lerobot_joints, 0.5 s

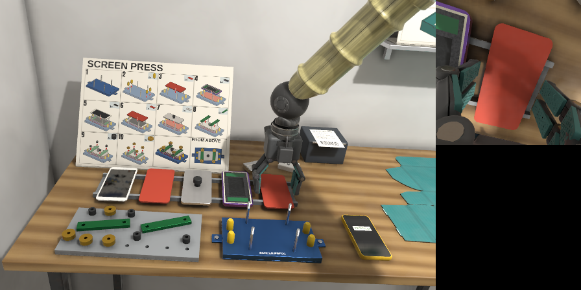R joints 130 21 11 100 -38 -37 53, 757 -295 29, -1 0 -100, -49 -87 0, 86. Torso joints 644. Base. Camera 172 249 533, 76 -47 -46, -49 -87 7
{"j1.pos": 130.1, "j2.pos": 20.7, "j3.pos": 11.2, "j4.pos": 100.4, "j5.pos": -38.3, "j6.pos": -36.8, "j7.pos": 52.9, "grip.pos": 77, "t1.pos": 643.9, "forward.pos": 0.0, "left.pos": 0.0, "turn_left.pos": 0.0}

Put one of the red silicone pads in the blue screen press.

{"j1.pos": 130.0, "j2.pos": 20.7, "j3.pos": 11.1, "j4.pos": 100.4, "j5.pos": -38.3, "j6.pos": -36.6, "j7.pos": 52.8, "grip.pos": 58, "t1.pos": 643.9, "forward.pos": 0.0, "left.pos": 0.0, "turn_left.pos": 0.0}
